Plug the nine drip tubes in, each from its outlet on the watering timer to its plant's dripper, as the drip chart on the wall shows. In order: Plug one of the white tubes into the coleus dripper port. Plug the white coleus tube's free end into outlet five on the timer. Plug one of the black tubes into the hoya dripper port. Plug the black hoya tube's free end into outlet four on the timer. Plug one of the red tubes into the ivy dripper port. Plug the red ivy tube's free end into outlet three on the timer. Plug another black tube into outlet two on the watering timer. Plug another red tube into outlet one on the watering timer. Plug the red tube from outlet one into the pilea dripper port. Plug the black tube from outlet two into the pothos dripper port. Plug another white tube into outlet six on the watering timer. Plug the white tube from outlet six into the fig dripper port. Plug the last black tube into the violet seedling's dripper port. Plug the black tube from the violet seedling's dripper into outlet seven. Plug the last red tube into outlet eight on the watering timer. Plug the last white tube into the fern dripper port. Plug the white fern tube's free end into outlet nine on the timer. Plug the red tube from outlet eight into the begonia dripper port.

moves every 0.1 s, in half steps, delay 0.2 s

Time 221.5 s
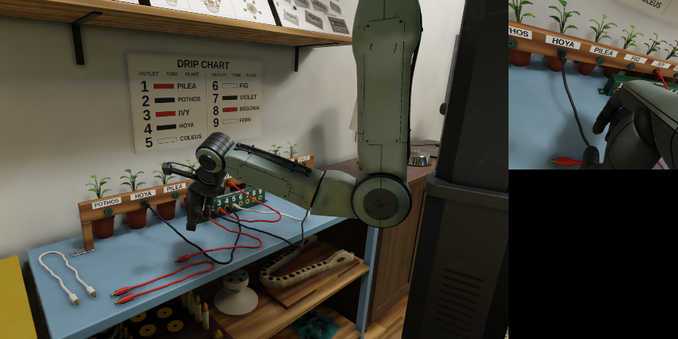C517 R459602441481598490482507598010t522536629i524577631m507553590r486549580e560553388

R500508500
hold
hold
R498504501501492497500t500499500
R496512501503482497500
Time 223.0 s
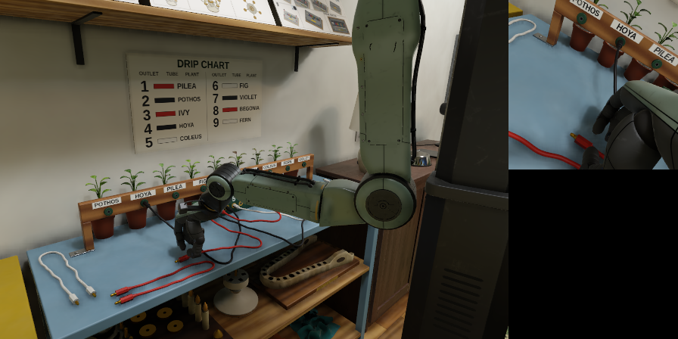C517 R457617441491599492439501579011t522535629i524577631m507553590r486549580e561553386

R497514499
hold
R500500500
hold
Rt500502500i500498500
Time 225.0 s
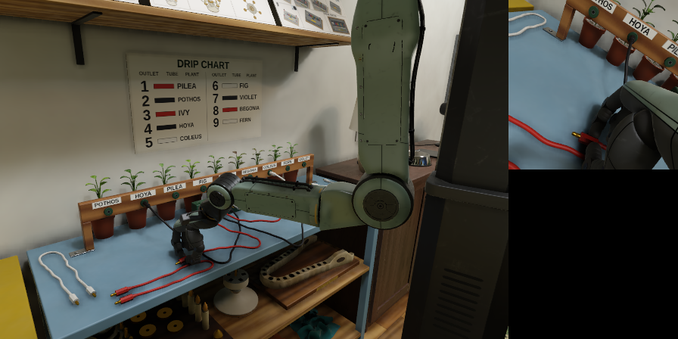C517 R456622440491599492435501576000t521542628i527566630m508553583r487549574e560553387

R500500500496494506500
R500502500492490509500m500500497r500501497
R501502502487486513500
R503502501484482516500m500501498r500501498
R501502502482482516500
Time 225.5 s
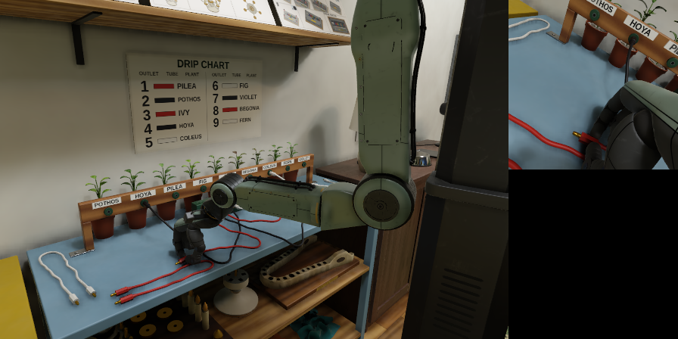C517 R456622440487598488431500572000t521542628i525567631m508553578r486550570e560553385

R501502502480482517500t503519490i504482489m500501499r500501499
R499504503480484517500
R499506503480486517500
R499506503482490514500
R500506500484494509500
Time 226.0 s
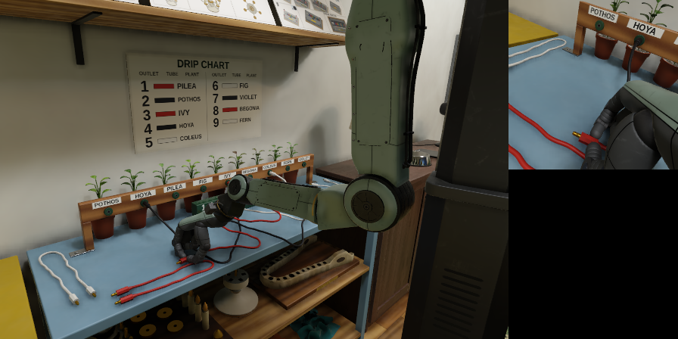C517 R455622440476591468420500560000t521542628i525566631m508554576r486551568e555553385

R500506500491496505500
hold
hold
hold
hold
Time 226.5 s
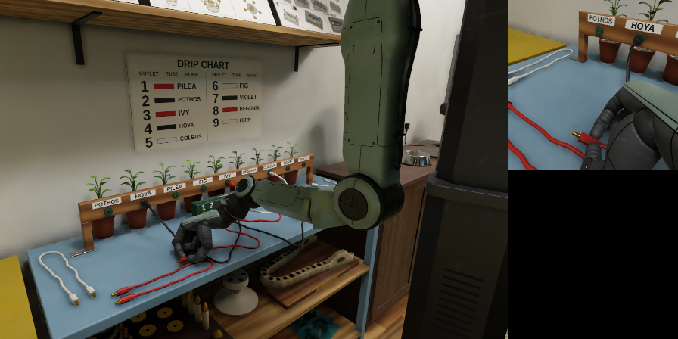C517 R455622440471587459418500557000t522542628i525566631m508554576r486551567e553554386

R499490498
R499472503500502500500
R497456516502512499500
R495446531501522497500
R495444542503528497500
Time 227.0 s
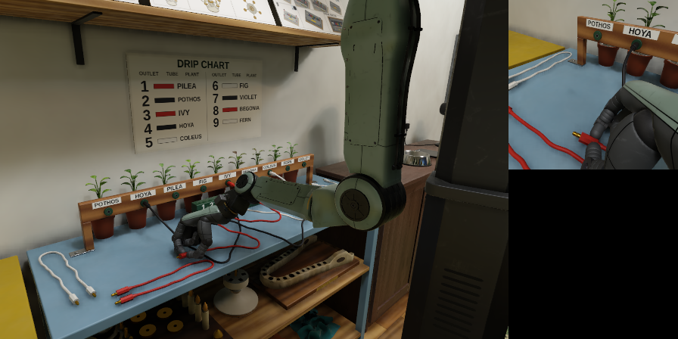C517 R455616441470587461420500560000t521542628i525566631m508554576r486551568e554553385

R494450546503534495500
R494456546503536495500
R495460542505536496500
R496468535503536497500
R497474530503536497500
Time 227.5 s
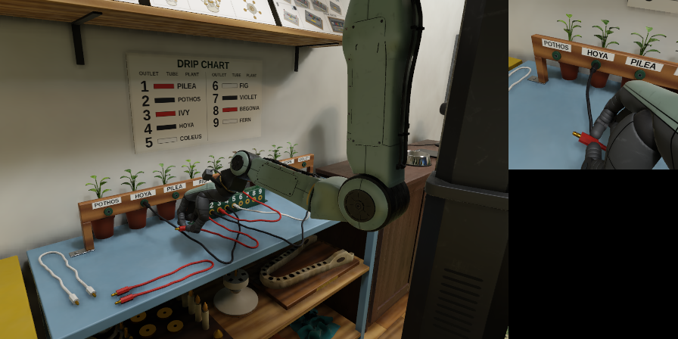C517 R453603454463589474443500582000t521542628i525566631m508554576r486551568e555553385

R498480528503536495500
R497482524501536496500
R497484522501536497500
R497486522501536497500
R499488521501536497500
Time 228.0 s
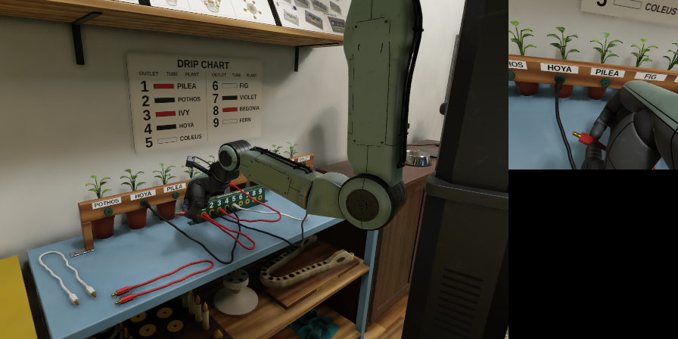C517 R452597462459591489475501597000t521542628i525566631m508554576r486551568e555553387

R500488519501536496500
R499490517501538496500
R497492518501538496500
R497494518499536496500
R497492516499534498500
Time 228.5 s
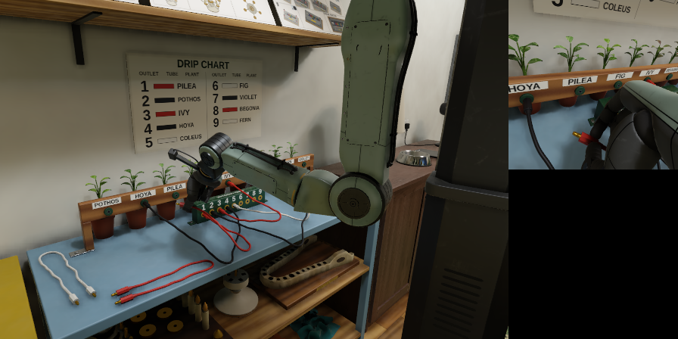C517 R452594468460592504511500599000t521542628i525566631m508554576r486551568e549554392

R497494516499536498500
R497494518499536496500
R497494518499536496500
R497496518499536496500
R495498518499536496500
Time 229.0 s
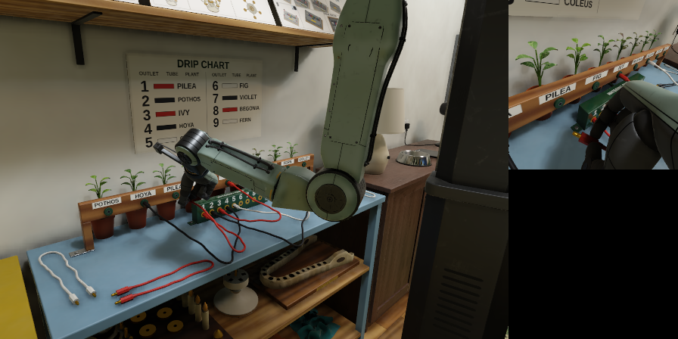C517 R452592474465592517544500590000t521542628i525567631m508554576r486551568e538554397

R494500521497536497500
R491506524497536497500
R488512527499534496500
R484522528499526498500
R485530526499516498500
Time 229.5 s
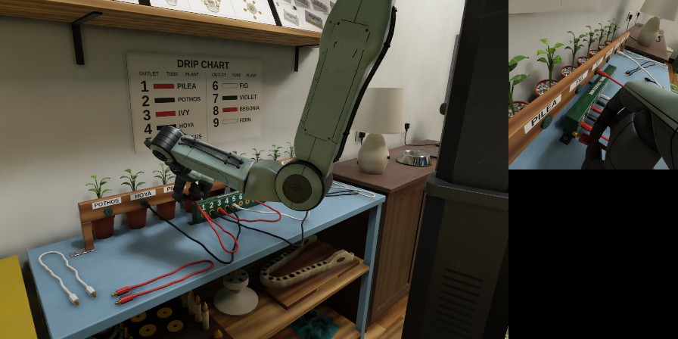C517 R450593480475593526572500569000t521542628i525567631m508554576r486551568e523551405

R492522515
hold
hold
hold
hold
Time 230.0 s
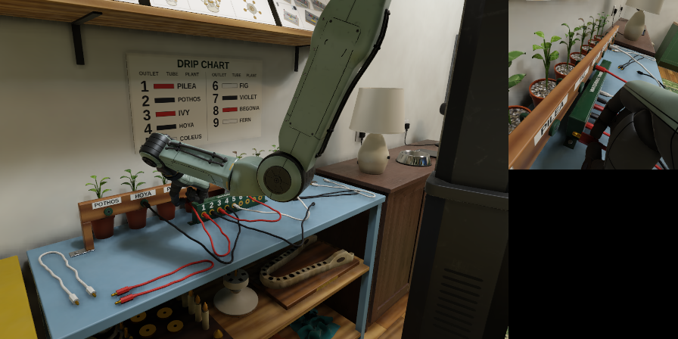C517 R448597484477593528577500564000t521542628i525567631m508554576r486551568e517549408

R498500501
hold
hold
hold
hold
R489498510493504498500
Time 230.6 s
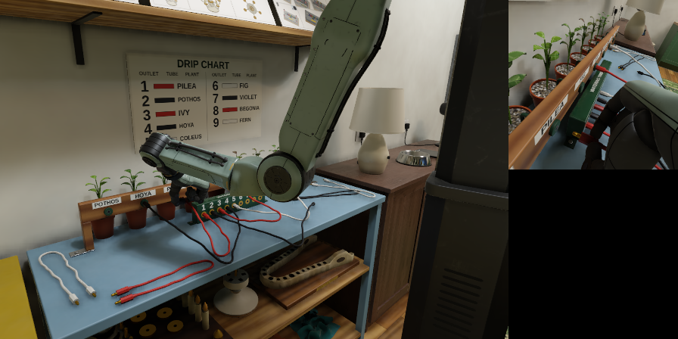C517 R448597484477593528577500564000t521542628i525567631m508554576r486551568e517549408

R476498518489506493500
R477498520491504492500
R484500516494502496500
R489498512
R492496509
